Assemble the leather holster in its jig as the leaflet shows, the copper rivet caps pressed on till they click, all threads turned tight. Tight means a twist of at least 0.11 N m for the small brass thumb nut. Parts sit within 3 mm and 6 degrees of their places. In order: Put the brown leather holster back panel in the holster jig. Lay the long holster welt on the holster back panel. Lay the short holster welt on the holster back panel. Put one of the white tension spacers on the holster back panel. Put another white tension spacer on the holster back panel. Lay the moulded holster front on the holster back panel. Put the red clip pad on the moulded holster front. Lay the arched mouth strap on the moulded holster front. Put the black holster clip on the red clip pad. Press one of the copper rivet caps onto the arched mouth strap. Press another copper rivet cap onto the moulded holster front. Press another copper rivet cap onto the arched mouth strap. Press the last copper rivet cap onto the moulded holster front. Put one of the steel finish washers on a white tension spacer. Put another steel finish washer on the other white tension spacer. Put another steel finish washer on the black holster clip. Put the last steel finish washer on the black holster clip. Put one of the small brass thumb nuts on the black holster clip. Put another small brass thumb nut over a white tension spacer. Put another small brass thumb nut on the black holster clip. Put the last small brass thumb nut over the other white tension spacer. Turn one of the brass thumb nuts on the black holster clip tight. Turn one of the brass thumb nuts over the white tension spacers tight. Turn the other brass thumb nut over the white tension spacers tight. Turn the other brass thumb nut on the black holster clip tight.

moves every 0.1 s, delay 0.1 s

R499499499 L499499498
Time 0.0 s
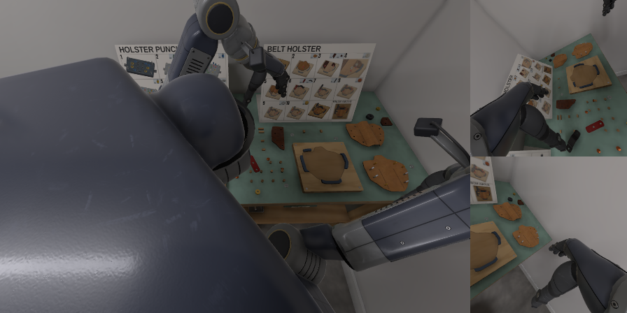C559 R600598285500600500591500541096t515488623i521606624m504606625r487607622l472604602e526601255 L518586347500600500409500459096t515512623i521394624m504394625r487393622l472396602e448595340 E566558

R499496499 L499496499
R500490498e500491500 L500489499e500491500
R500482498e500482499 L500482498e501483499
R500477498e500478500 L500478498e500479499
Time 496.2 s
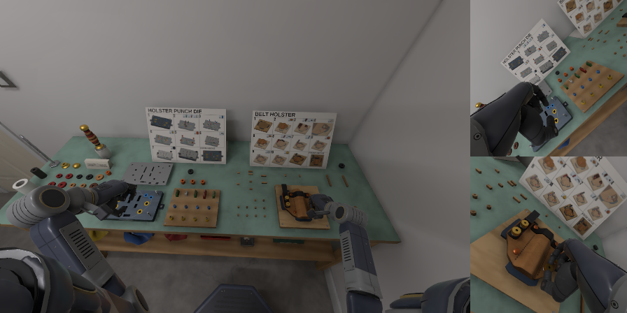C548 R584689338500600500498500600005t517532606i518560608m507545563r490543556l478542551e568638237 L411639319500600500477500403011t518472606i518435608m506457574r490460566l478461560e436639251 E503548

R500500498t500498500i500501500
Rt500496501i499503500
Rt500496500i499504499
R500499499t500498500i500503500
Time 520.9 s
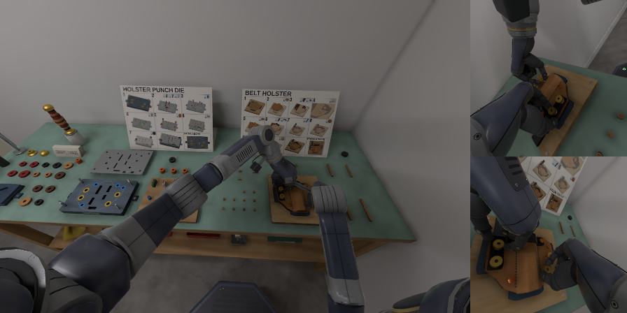C548 R568653330500600500557500582004t517534624i516563625m506544570r490541562l479540556e560639239 L543652344500600500412500547011t515471625i515434625m506456575r490460566l479461559e466605307 E503548

R498499498501456500500 L497499498500457500500
R499499499501450500500t497498501i499502501m500500503r500500503l500499502 L499499498500452500500t500499500i500498501e483532475
R501500499501446500500t498502500i500499500m500500504l500499504e560493504 L501499499500449500500t500496500i500504501
R502500499500445500500t499509498i501491498m500500501r499500501l500500501 L502499500500448500500
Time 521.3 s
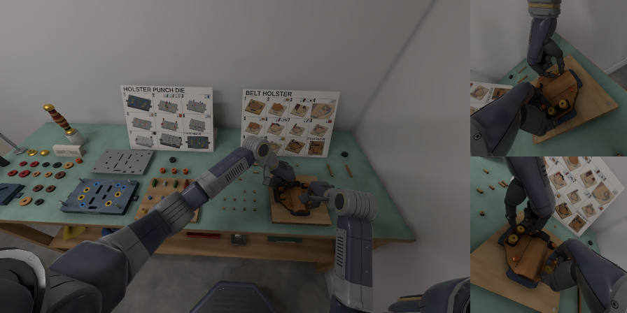C548 R568653330500600499498501600006t517533624i515564625m506544571r491541563l479540556e561639238 L543652344499600500401499488011t515471625i515434625m506456575r490460566l479461559e457618299 E503548

R500498500501471501500t499500500i500497500m500500502r500500502l500500502 L501499500501472499500t500498499i500502499
R499498500501515501500t499504499i500498500m500500501r500500501l500500501 L499500499501514500500t500499500i500502499
R498499500500545500500t499511496i501491497m500500498r500500498l500500499 L498500499500542501500
R498499500500553500500t501514496i502488496l501500497 L498499500500551500500t501498500
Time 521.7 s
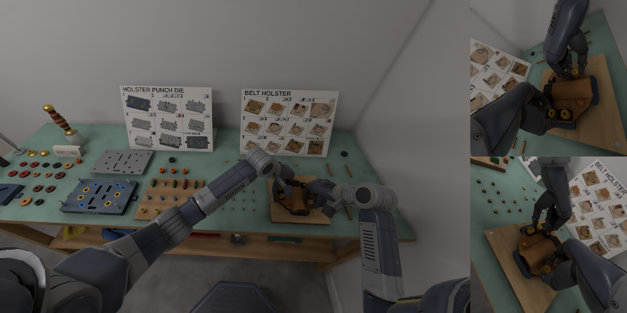C548 R568653330500600500464500593005t516533624i515563625m507543574r490541566l478539559e571637239 L542652344500600500410500456007t514469624i515438625m506456575r490460566l479461559e455622295 E503548

R500498499500552500500m500500497r500500497 L499499500500551499500
R501498499500547500500t503513496i502489496m500500497r500500497l501501497 L500499499500545500500
R500499498500542499500t502512497i501489497m500500497r500500497 L500499498500540500500i500502500
R500499498501532499500t502510497i501491497m500500497r500500497l500500498 L500499497499531500500i500503500
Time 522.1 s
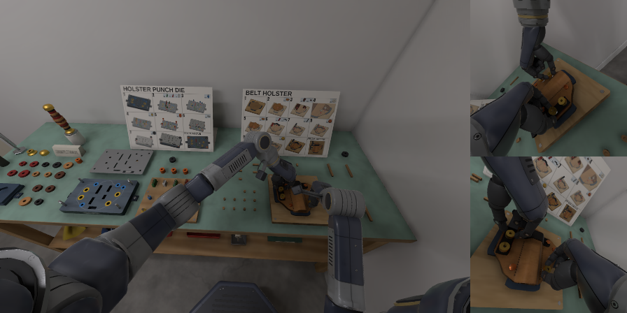C548 R568653329499600499539501592002t515536624i516561625m507544570r490540562l479539556e555640237 L543652345499600501404499528006t515467624i515436626m506456575r490460566l479461559e462610305 E503548

R500498498501516499500t501508497i501491497m500500497r500500497l500500498 L499499497499515500500
R500498498t500506498i500494498m500500497l500500498 L498498498500504499500i501504499
Rt500505499i500496499m500500497r500501498l500501498 L498498499
R500499498t500506498i500495498m500501498 Li501504499
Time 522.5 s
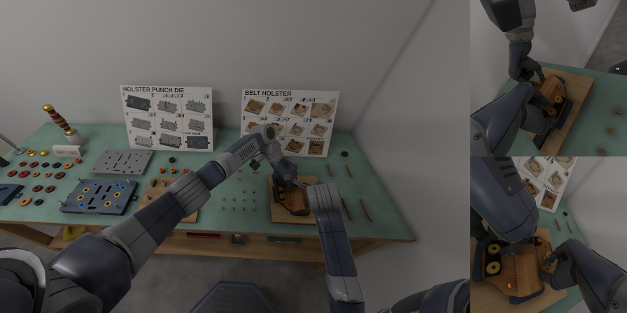C548 R568653330500600500564500576002t516535624i516562625m507544566r490540559l479540553e562639240 L543652344500600500416500554006t515467624i515437626m506456575r490460566l479461559e468603308 E503548

Ri501494498l500501499
Rt500504499i500496499 Lt500504500i500501499
R500499498500499500500t500501500i500499500m500499501l500499500 L498499499500498501500i500500499
R500500498499490500500t500499500i500501500l500499501 L498500499500490501500
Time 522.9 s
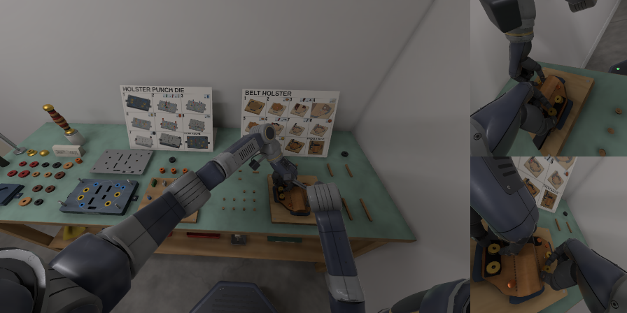C548 R568653330500600500564500577004t516535624i516562625m507545564r490541557l478541552e562639241 L543652344500600500416500553008t515469624i515436626m506456575r490460566l479461559e468603308 E503548

R500500498499474500500t500497500i500503500 L499500499501476500500i500500499
R499499498500462501500 L499499499501464500500t500501500
R499499499501455501500 L498498499500457499500i499500499
R499499500501450500500t499499500m500500505r500499504l501499504 L499499499500452499500t500499500i499499500
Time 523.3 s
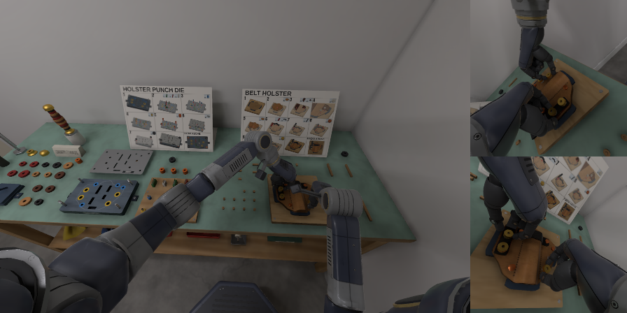C548 R568653329499600499526502596008t516532624i515565625m507543565r490541558l478540553e554640238 L543652345499600500401499515010t515471624i516436625m506456575r490460566l479461559e461611304 E503548

R500499500501447500500t499501500i500497500m499500509r500499509l501499507 L500500499500450500500t500498500m500500499r500500499
R501499499501446501500t499501500 L501500499500449500500t501493498i501504499m500500498
R501499499501470501500i500497500 L501499499500472500500t501487496i502511497m500500497r500500497l500500498
R500499499501514501500t500503499i500499500r500500501 L500499499500513500500t500499500i500502501m500501500r500500501l500500501
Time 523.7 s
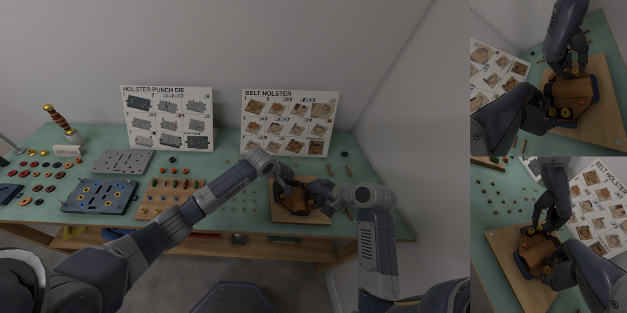C548 R568653330501600500453501588006t516532624i516563625m506543573r490540566l479539559e572637240 L543652344500600500416500446006t515468624i516438624m506456574r490460566l479461559e455622295 E503548

R497500499500543501500t501510497i501493498m500500499r500500498l500500499 L499499499500541500500i500497501r500500501l500500501
R496498499500552500500t501516495i502487496m500500497r500500497l500500497 L498499498500550500500t501494499i500503499m500500499r500500499l500499500
R498498499500553500500t502516495i502486495m500500498l501500498 L498499499500550500500t501494498r500500498l500500499
R500499499500548500500t501509497i501491497r499500500 L500499499499546500500t500499500i500502500m500500499r500500499
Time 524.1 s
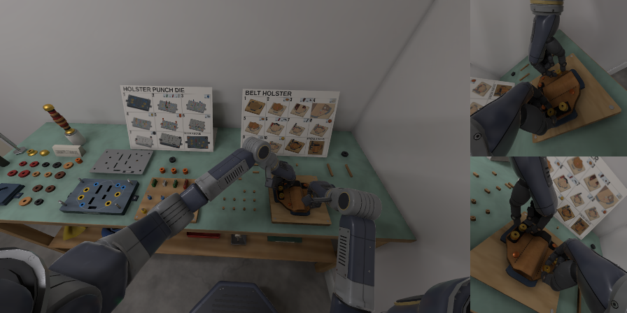C548 R568653329499600499512501599003t514535624i516562625m506543572r491540564l479539558e557640238 L543652345499600500400499501004t515466624i516438625m506456573r490460565l479461559e457617300 E503548

R500499499500543499500t501499500i500499500m500500502r500500502l500500502e527498507 L501499499499541500500t499503500i500499500m500500501r500500501
R500499500500526499500t501494501i499504501r500500502 L500499499500524499500
R500499499500492499500t501494501m500500502r500500502 L499499499500492499500
R499498498500467500500t501495500i499504500l500500501 L498499498500468500500
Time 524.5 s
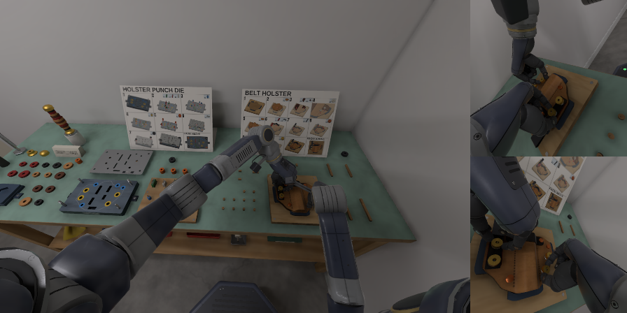C548 R568653329500600499555501584007t515531624i516563625m506543573r490540565l479539559e559639239 L543652344500600500410500544007t515469623i516437625m506456573r490460565l479461558e465605307 E503548

R498498498501455500500t500498500 L497499498500457500500
R499499499501449500500t500502500i499500500 L499499498500451500500t500502501i499498501m500500501r500500501l500500501e484532474
R501500500501447500500t500503500i500498500e559493504 L501499499500449500500t500501500i500499500
R502500499500446500500t500509498i501492498m500500499r500500498l500500499 L501499500500448500500t501494499i501506499m500500499r500500499l501500500
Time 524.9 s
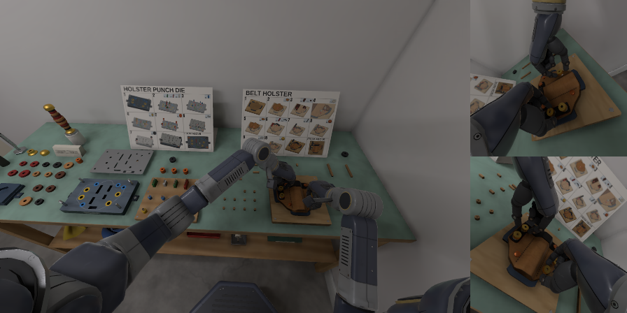C548 R568653330500600500488500599011t515529625i515566625m506543574r490540566l479539560e559639238 L543652344500600499402500478009t515470624i515435625m506456574r490460566l478461559e457618299 E503548

R501500499500470501500t500502500i500498500m500500501r500500499l501500500 L501499500501472500500t501486496i502514496m500500497r500500497l501500497
R499499499501514501500t500507498i501493498m500500499r500500499l500500499 L500500499501514500500t502483495i502516495
R497499499500544500500t501513496i502488496m500500497r500500497l501500497 L497500499500542500500m500500497r500500497
R497499499500554500500t502516494i503484494 L497499499500551500500t502484495m500500497r500500497l501499498
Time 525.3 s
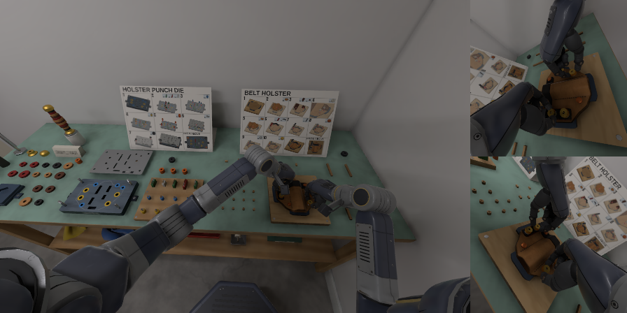C548 R568653330500600500473500596004t515533624i516562625m506543573r490540565l479539559e570637239 L542652345500600500406500465003t515466623i516440624m506456571r490460563l479461557e455622295 E503548

R499499499500553500500t501509497i501492497m500500499r500500499l501500499 L499499500500550500500t501491497i502508497m500500499r500500499l500500499
R500498499500547499500t501501500i500499500m500500502r500500502l500500502 L500500499499545500500t499499500i500502500m500500501r500500501l500500501
R500499499499542499500t501498501i499502501 L500500499499541500500t499502500i500500499m500500502r500500502
R500499499500524499500t501498500i500502500 L500499499500524499500i500501500
